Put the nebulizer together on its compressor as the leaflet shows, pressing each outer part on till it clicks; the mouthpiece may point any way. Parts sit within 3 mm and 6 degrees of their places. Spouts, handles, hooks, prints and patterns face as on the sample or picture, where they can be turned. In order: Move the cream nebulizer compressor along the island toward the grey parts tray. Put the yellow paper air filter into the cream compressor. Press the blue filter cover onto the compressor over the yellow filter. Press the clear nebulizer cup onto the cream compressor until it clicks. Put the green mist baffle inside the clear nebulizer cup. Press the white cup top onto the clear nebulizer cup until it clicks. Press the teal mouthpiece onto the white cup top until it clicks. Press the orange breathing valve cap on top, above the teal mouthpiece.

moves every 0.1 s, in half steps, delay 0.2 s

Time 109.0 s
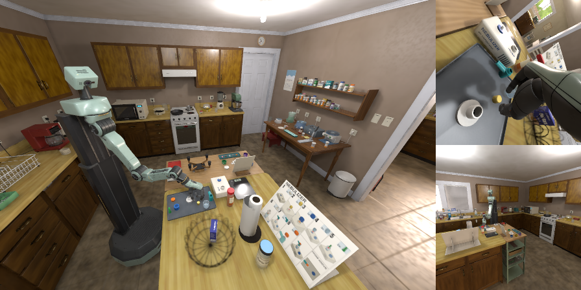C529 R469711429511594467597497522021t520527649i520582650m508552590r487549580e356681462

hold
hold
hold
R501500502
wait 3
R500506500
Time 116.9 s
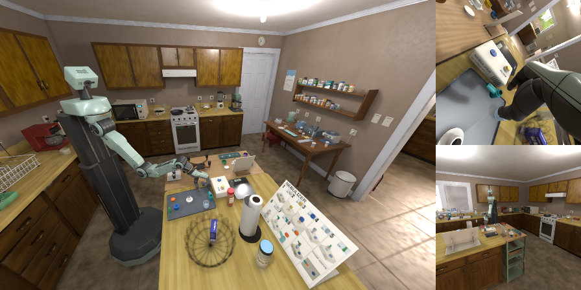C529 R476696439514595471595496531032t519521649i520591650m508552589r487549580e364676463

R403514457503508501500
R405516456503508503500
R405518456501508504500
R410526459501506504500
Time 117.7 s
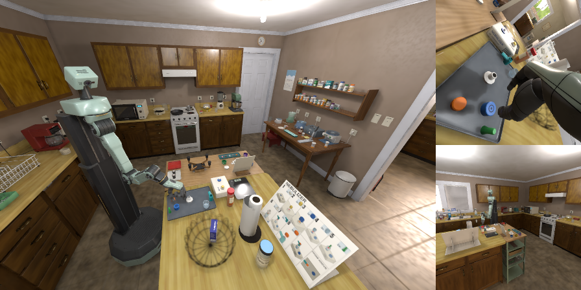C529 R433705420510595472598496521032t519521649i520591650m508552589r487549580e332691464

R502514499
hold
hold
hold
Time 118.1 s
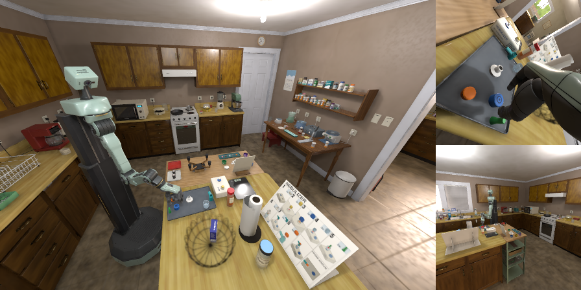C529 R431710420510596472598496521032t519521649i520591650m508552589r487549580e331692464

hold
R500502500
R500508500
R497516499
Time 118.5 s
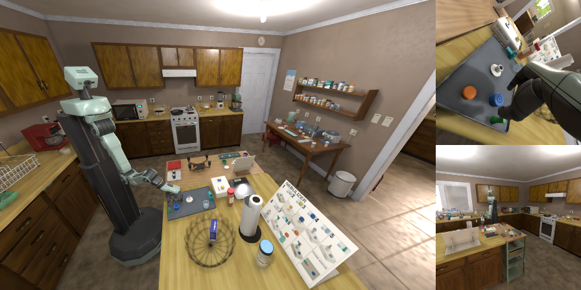C529 R431710420510596472598496521032t519521649i520591650m508552589r487549580e331692464

R497526499
R500534500t500503500i500497500
R500530500t500506500i500494500
R500520500
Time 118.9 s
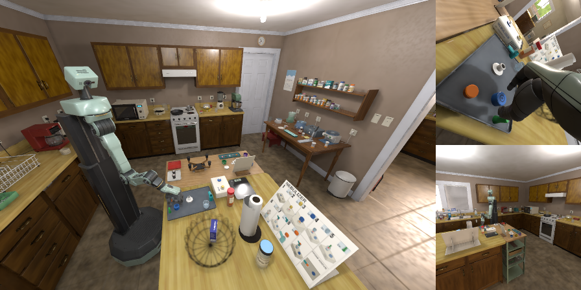C529 R431714420509596472598497521032t519521649i520591650m508552589r487549580e329693465

R500510500t500505500i500494500
Rt500505500i500493500
Ri500493500
Rt500505500i501493500
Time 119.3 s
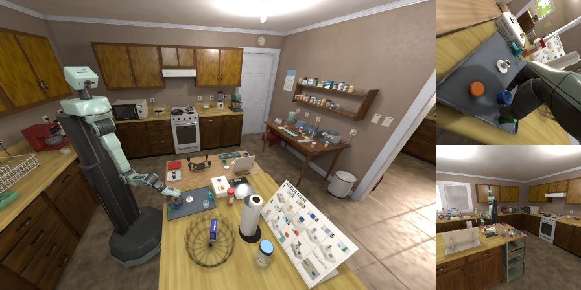C529 R431718420509596472598496521023t519527649i520585650m508552589r487549580e328693466

Rt500503499i501495499
Rt501511498i502489497m500500497r500500498
Rt501517496i502483495m500500496r500500496
Rt502519495i502483495
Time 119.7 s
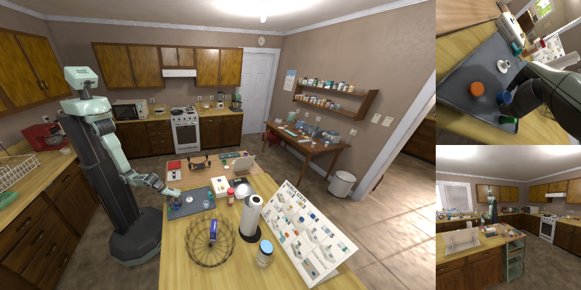C529 R431718420510596472598496521019t519528649i520581651m508552589r487549580e328693466

R500496500t502521495i502482495m500500496r500500496
R500484500m500500496r500500497
R505468503t502519495m500500496r500500497
R529454514500498500500m500500496r500501497
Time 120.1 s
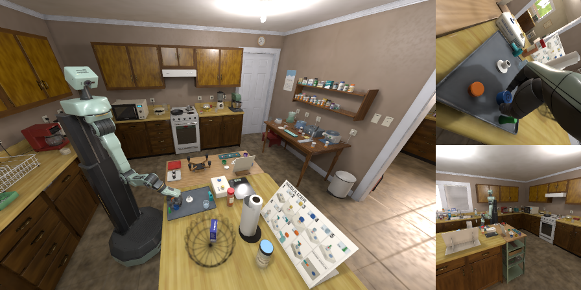C529 R431717420510596472598496521017t519530649i520580650m508552584r487549575e328693466

R558446526501496502500
R580452536501494502500m500500496r500501497
R592462540500494500500
R595468542500494500500m500501497r500501497
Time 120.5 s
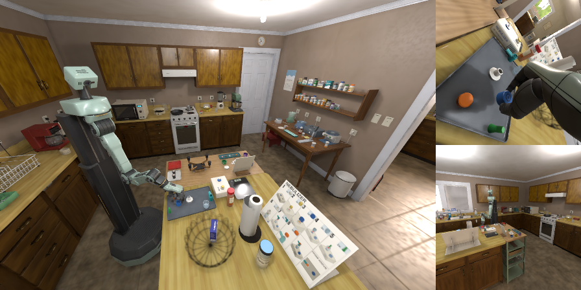C529 R440707424510596472597497523017t519530649i520580650m508552580r487550571e340689463

R595472542500494500500
R595474542499494498500
R597476543499492498500t503519496m500501499r500501499
R597478543499492498500
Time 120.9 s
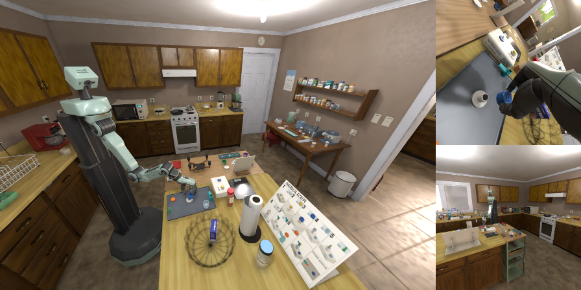C529 R458701432510596472596498527018t519530649i520580650m508553577r487551568e353683462

R597478543501494497500
R597480543501494497500
R595480542499492498500
R590484539499492498500
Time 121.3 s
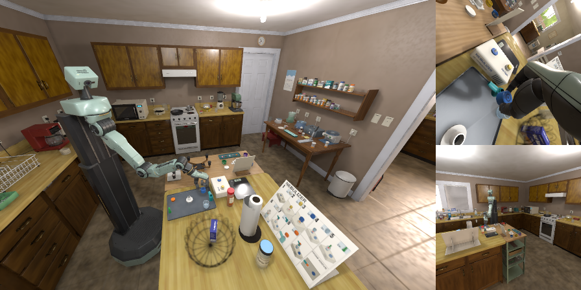C529 R480696441511596473595498532018t520529649i520580650m508554576r487552568e370672463

R587486538499494498500
R575492533499494498500
R563500527
R555508523501496496500
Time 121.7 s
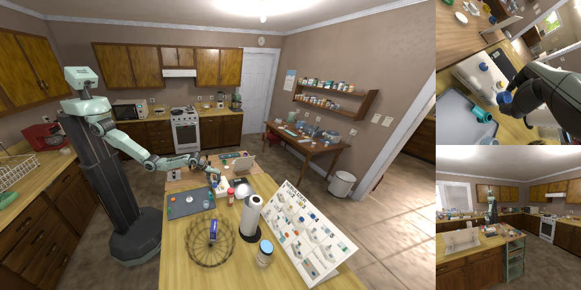C529 R501692450512596473593499537018t520530649i520580650m508554576r487552568e385656465

R541514517
R517524507501498497500
R502526499
R499516496
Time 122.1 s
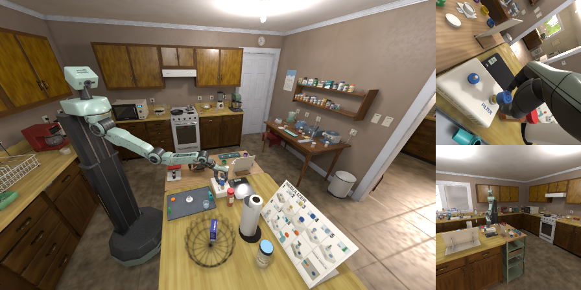C529 R514694456513595474592498539018t520530649i520580650m508554576r487552568e395642467

R499506498
hold
hold
hold
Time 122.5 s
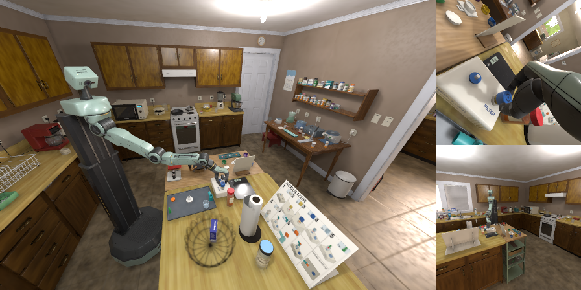C529 R514697456514596474592497540018t520530649i520580650m508554576r487552568e395643466

R500506500
R498514501498500501500
R498520501
R500522500
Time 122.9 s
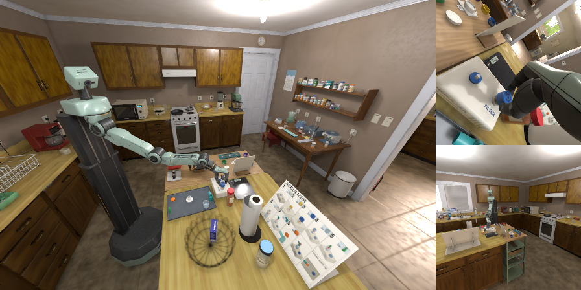C529 R514698456514596474592497540018t520530649i520580650m508554576r487552568e395643466

R500520500
R500514500
hold
R500502500
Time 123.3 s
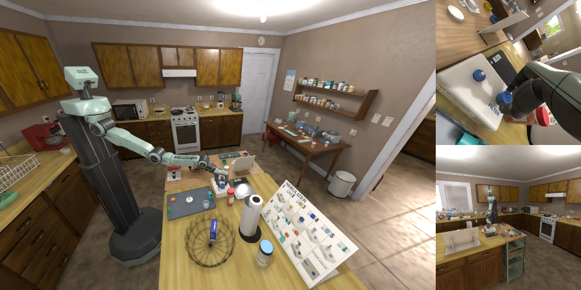C529 R514703456514595473592498540018t520530649i520580650m508554576r487552568e395643467

hold
hold
R500506500t503524493i504478493m500500501
R500512500t504537487i506465487r500500501
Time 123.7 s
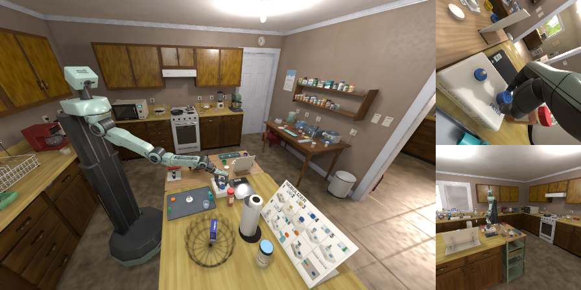C529 R514703456514595473592498540018t520530649i520580650m508554576r487552568e395643467

R498516501t506544482i508459482
R498522501t506544482i506458481
R499526503t509543482m500500499r500500499
R500530500
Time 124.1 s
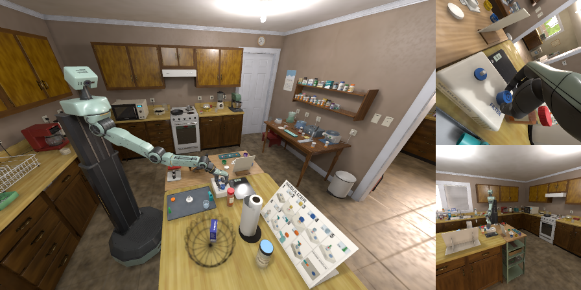C529 R514704455515595473592497540016t516531648i523579650m508554577r487552568e395642467

hold
Rt509544483i507459481
hold
hold
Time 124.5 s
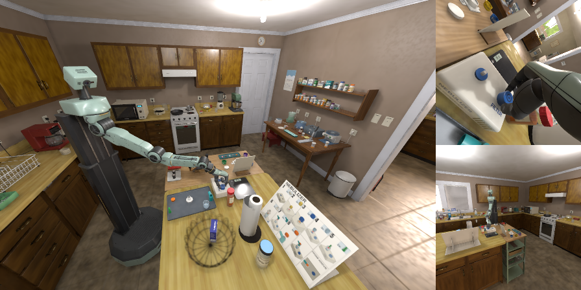C529 R514704456516595473592496540017t516530648i522578650m508554576r487552567e395642467

R497520499
R499510498
R499502498
R497494499
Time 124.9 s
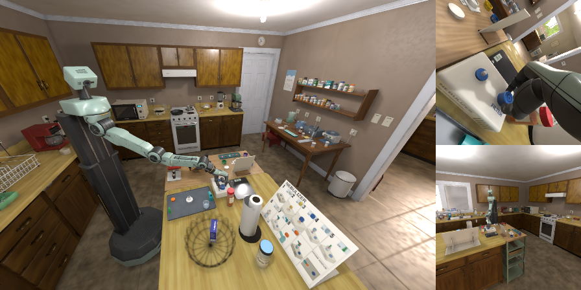C529 R514704456515595473592497540017t515530648i521578650m508554576r487552567e395643467

R497494499
R499494498
hold
hold
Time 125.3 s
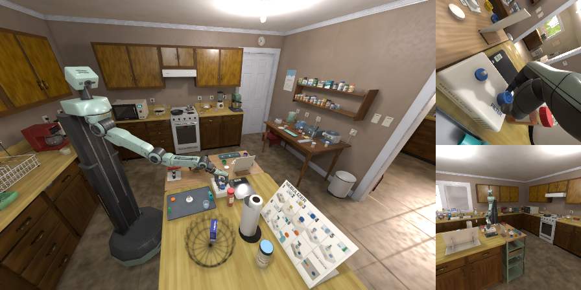C529 R514704456514595473592498540017t516530648i521578650m508554576r487552567e395643466

R497496499t504524494i504478493
R497500499t499500500i500499500
Rt500499500i500501500
hold
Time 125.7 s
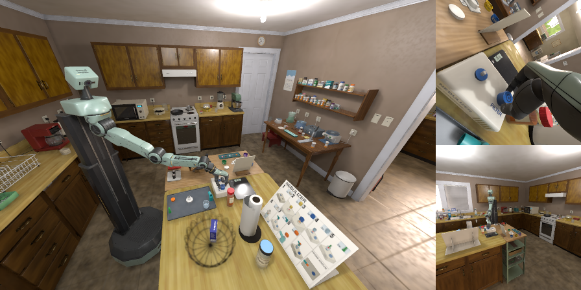C529 R514704456514595473592498540017t516530648i521578650m508554576r487552567e394643466

Rt500500499
Rt500499500i500499500
Rt500495500i499503500m500500501r500500501
R500500500t502493500i499508499m500499506r500498506
Rt503493500i499512499m500499507r500497508
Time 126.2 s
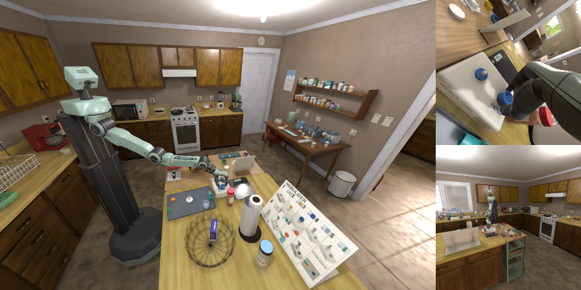C529 R513704456514595473592498540021t516527648i521581650m508554576r487552567e395643467

Rt503497500i499508500m500500507r500497508
R500498500t502501500i500502500m500500507r500499506
R500488500t501499500i500501500m500500506r500500504
R497474497t501498500i501502500m500499505r500500503
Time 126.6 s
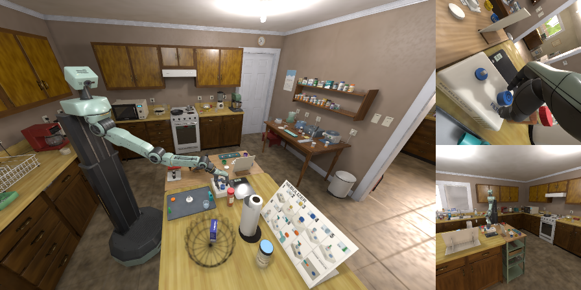C529 R513704456514595473592498540033t518521648i519592650m508553583r487548576e395643467

R485458486i500502500
R472448469499502498500
R455462449497504499500
R439484433497504499500
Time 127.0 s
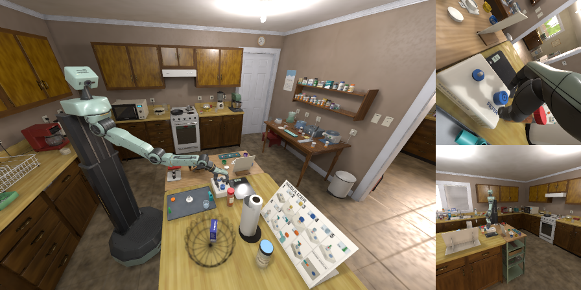C529 R511697453514595473592497540034t519519648i520593650m508552589r487548579e391648465

R434498428497504499500
R435504426496504499500
R436510428496504499500
R436516430498504501500
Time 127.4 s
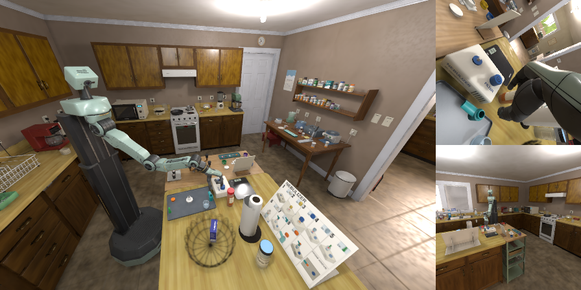C529 R498693439516594471593496537034t519519648i519593650m508552589r487548579e381661460

R443528438498504501500
R456538453498504501500
R475538474498502501500
R493528492
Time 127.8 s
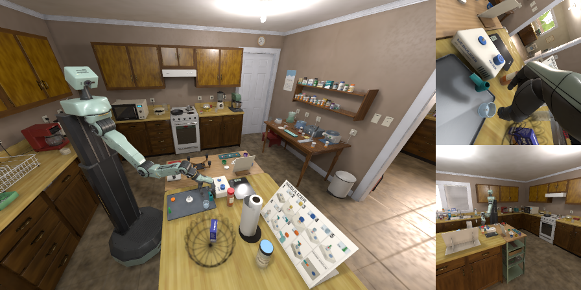C529 R485698425516594468594496534034t519519648i519593650m508552589r487548579e371669456

R502516499
R501508502
hold
hold
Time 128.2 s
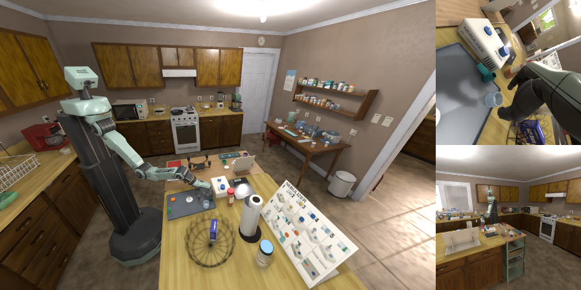C529 R483703423515593468594496534034t519519648i519593650m508552589r487548579e370670455

R500500500
hold
hold
R500508500
R499518498
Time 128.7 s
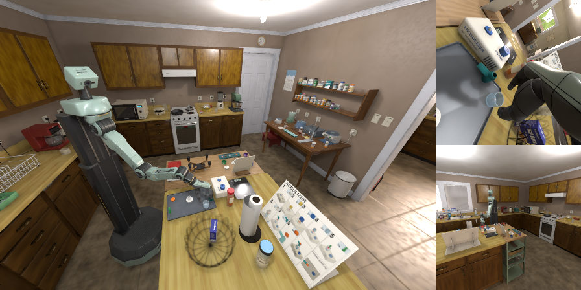C529 R483703423515593468594497534034t519519648i519593650m508552589r487548579e369670456

R499530498
R500536500t500502500i500499500
R498532501t500505500i500495500
R498520501
